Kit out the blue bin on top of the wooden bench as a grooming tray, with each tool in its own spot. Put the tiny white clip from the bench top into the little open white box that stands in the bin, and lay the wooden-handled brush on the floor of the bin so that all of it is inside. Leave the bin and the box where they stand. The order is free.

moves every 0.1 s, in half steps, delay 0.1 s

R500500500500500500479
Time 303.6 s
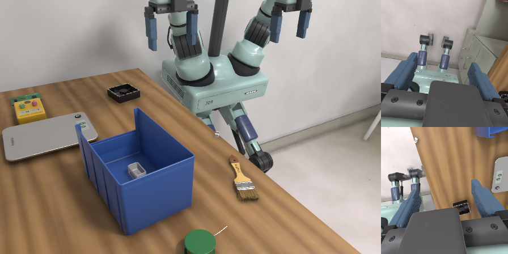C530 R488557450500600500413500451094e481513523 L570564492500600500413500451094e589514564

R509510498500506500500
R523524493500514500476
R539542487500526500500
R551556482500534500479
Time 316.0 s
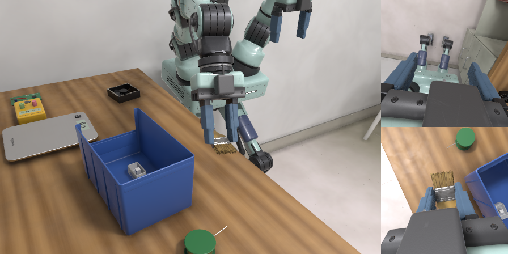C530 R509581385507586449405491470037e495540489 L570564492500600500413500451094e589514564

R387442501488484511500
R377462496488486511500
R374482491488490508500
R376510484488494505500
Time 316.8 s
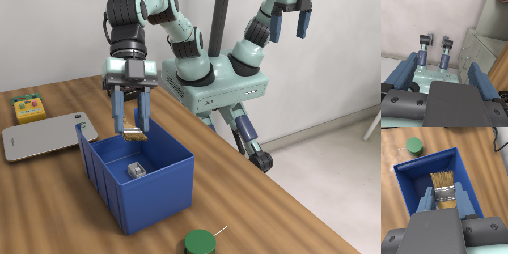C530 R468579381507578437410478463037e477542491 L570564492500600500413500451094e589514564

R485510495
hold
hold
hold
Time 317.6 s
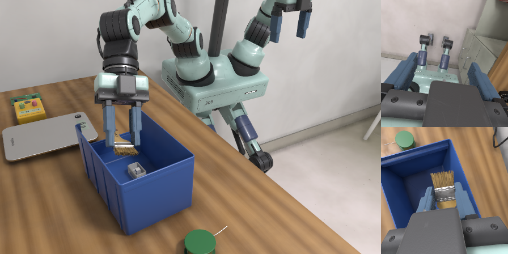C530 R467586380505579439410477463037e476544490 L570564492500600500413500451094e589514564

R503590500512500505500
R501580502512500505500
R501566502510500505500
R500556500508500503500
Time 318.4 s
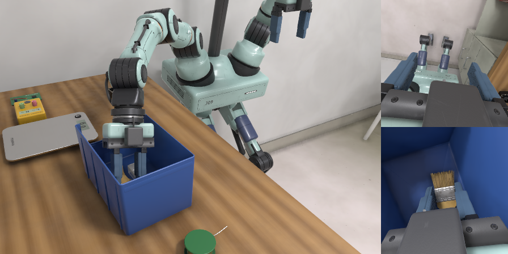C530 R467611380501586449411477460037e478554484 L570564492500600500413500451094e589514564

hold
hold
R500500500500500500510
R500500500500500500505
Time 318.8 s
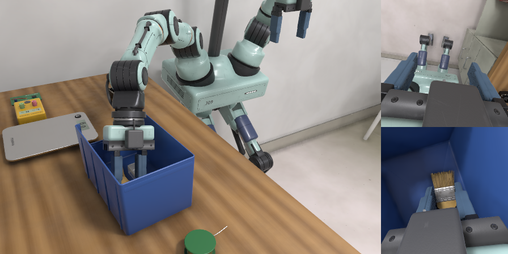C530 R467612380500586449411477460041e478554484 L570564492500600500413500451094e589514564

hold
hold
R501484502
R501458504
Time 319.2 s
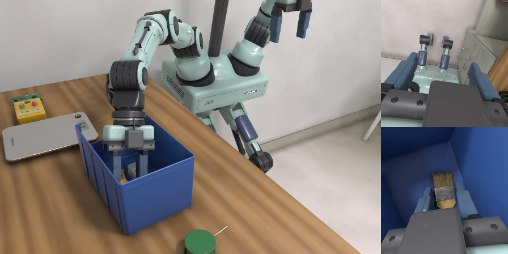C530 R467612380500586449411477460042e478554484 L570564492500600500413500451094e589514564

R502426511500498500500
R506402524500496500500
R508388533500494500500
R509384537
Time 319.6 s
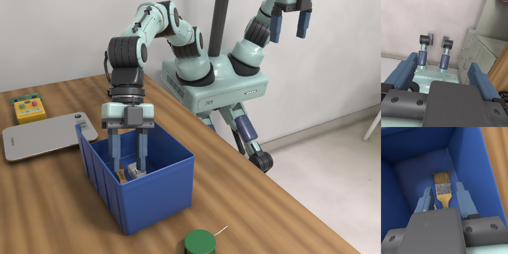C530 R468597383501586449412477459042e478549486 L570564492500600500413500451094e589514564

R507392539
R507402544
R505418549502502499540
R508430552500504500540
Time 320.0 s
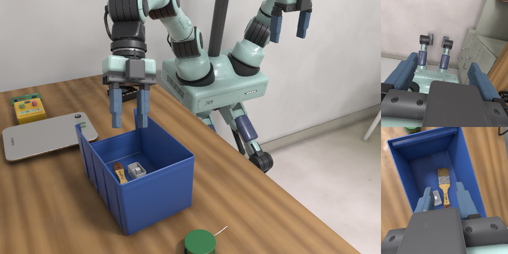C530 R469576392502586449412477458042e479535495 L570564492500600500413500451094e589514564

R507452542500504500540
R506474524500504500523
hold
hold
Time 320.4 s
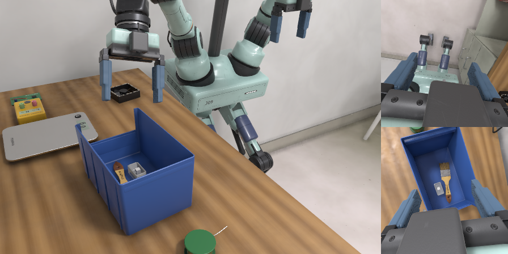C530 R470569398501586449411477460094e479529501 L570564492500600500413500451094e589514564

hold
hold
hold
hold
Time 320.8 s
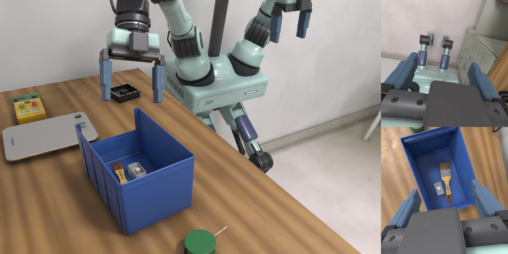C530 R470569398501586449411477460094e479529501 L570564492500600500413500451094e589514564

hold
hold
hold
hold
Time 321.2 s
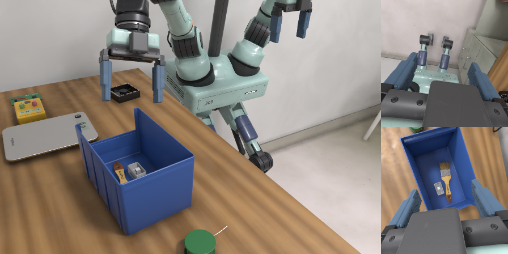C530 R470569398501586449411477460094e479529501 L570564492500600500413500451094e589514564

hold
hold
hold
hold
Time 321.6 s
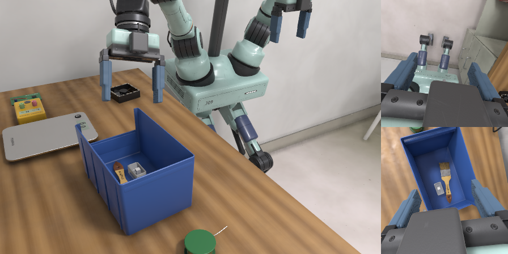C530 R470569398501586449411477460094e479529501 L570564492500600500413500451094e589514564

hold
hold
hold
hold
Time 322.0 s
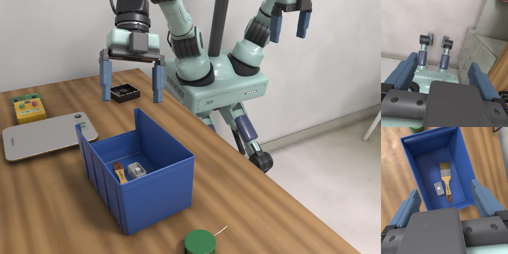C530 R470569397501586449411477460094e479529501 L570564492500600500413500451094e589514564

done
